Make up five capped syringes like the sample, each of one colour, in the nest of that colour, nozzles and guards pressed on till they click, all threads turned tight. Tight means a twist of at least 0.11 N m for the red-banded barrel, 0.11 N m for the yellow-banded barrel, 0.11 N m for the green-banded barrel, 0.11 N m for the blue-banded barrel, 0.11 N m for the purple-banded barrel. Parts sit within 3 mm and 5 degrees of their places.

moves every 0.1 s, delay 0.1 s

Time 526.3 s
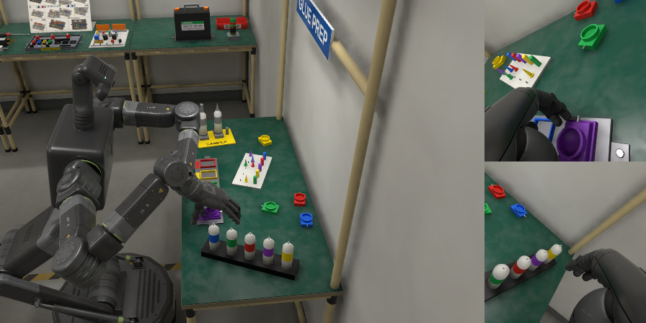C537 R481719476500600500598500521096t515488623i521606624m504606625r487607622l472604602e405704423 L472778549500600502426501433060t515491624i524417626m506416625r490459565l478461559e448716608

L505478515499501500500
L513478532499502500500e499473530
L521482549500502500500e496470544
L525485559500502500500e492477552
L526490563500502500500e488488557
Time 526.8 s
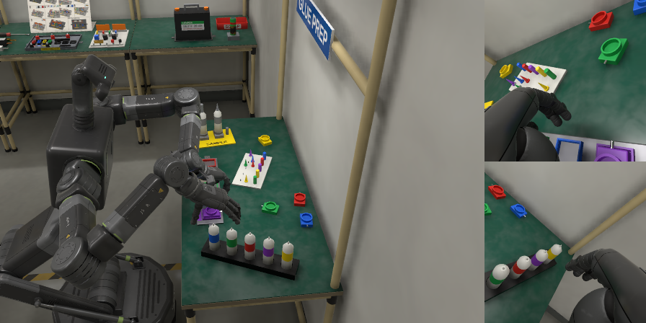C537 R481719476500600500598500521096t515488623i521606624m504606625r487607622l472604602e405703423 L478769563500600502424501434058t515490624i524417626m506416625r490460566l478461559e448707620

L526492563500503500500e485492555
L526493563500503500500e482494552
L526494563500503500500e480496547
L527494564e477502546
L527495563500502499500
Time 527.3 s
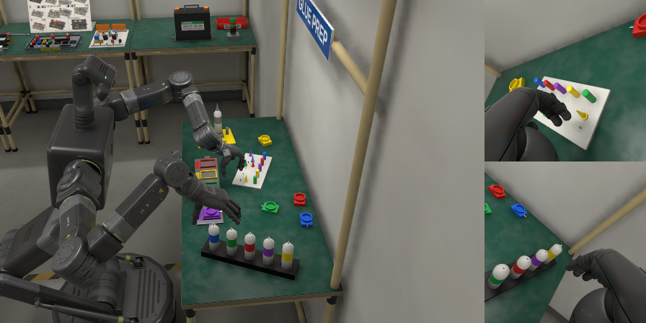C537 R481719476500600500598500521096t515488623i521606624m504606625r487607622l472604602e405703423 L493765597499600501421500439058t515490624i524417626m506416625r490460566l478461559e438703651

L527497564500502499500
L526497563500503500500
L526497563499503500500
L527498563499503499500e482501522
L527499564500502499500
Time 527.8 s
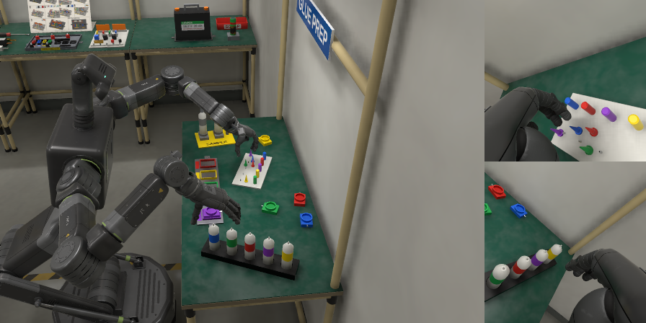C537 R481719476500600500598500521096t515488623i521606624m504606625r487607622l472604602e404703423 L505764625499600500419499442058t515490624i524417626m506416625r490460566l478461559e429706664

L526499563500502499500
L526499563500503499500
L525501562e498505503
L524503557500502499500
L521505549500502500500
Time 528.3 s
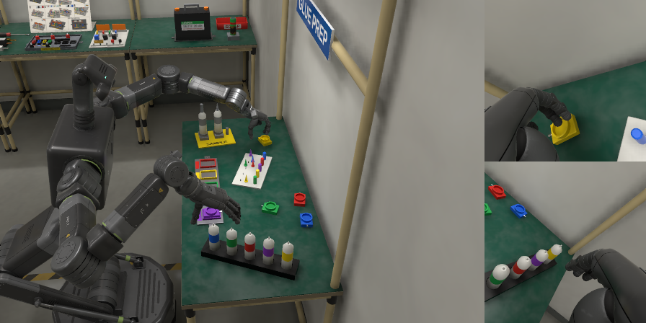C537 R481719476500600500598500521096t515488623i521606624m504606625r487607622l472604602e404703423 L520765659500600500416500445058t515490624i524417626m506416625r490460566l478461559e423708670

L516506538500502500500
L511506526
L506505516
L502502507
hold
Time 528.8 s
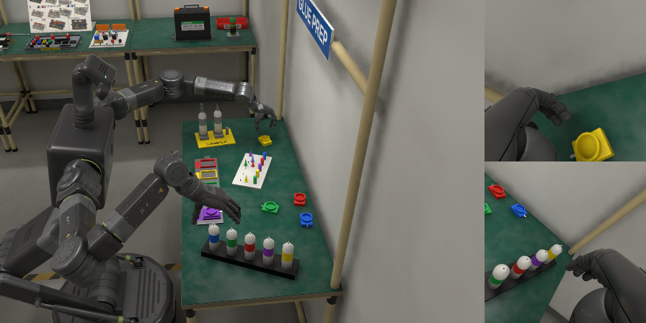C537 R481719476500600500598500521096t515488623i521606624m504606625r487607622l472604602e404704423 L525768672500600500415499447058t515490624i524417626m506416625r490460566l478461559e426711668

hold
hold
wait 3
L499499499
hold
hold
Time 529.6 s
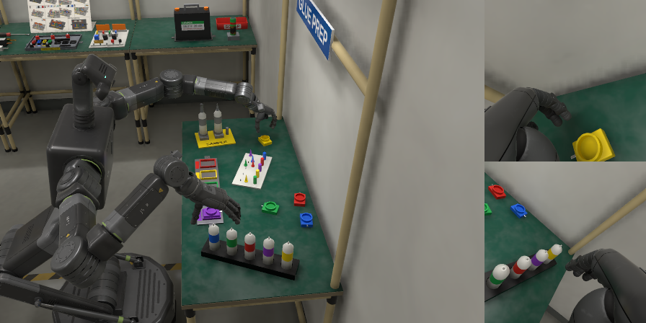C537 R481719476500600500598500521096t515488623i521606624m504606625r487607622l472604602e404704423 L526768672500600500415500447058t515490624i524417626m506416625r490460566l478461559e426711668

hold
L500506500500501500500
L500513499
L500519499
L500518499
L499517500
